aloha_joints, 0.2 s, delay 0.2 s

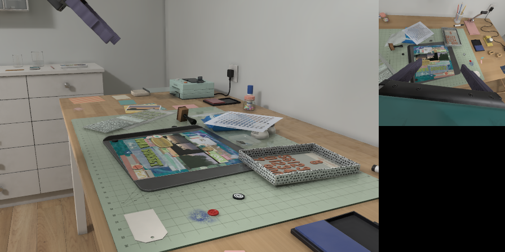R joints -92 108 23 -39 -90 -123, 195 589 317, 62 27 -73, 46 -89 6, 128. Torso joints 574. Camera 698 -136 336, -37 89 -27, 93 38 0
[-1.613, 1.889, 0.023, -0.688, -1.564, -2.142, 1.00, 0.574]

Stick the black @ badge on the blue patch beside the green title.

[-1.581, 1.860, 0.023, -0.690, -1.523, -2.142, 0.83, 0.574]
